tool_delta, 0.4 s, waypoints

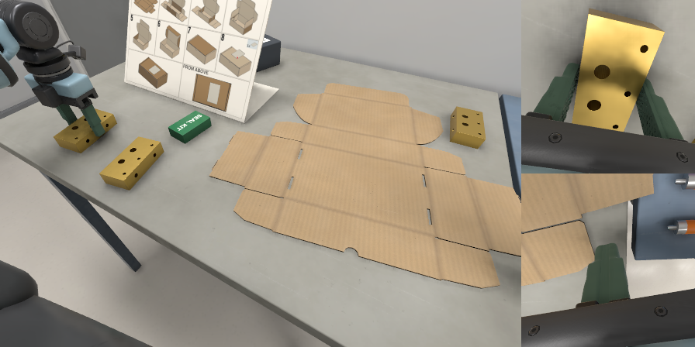R 364 321 143, 1 100 0, 95 -1 -31, 0. L -394 346 467, 0 100 -1, 95 0 -31, 56. Base. Head 19 47. Camera 369, 0 73 68, 100 0 0

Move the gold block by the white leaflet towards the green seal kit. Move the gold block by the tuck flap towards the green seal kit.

R500501499500500501501 L500500504501500502514 B500500500 E495500
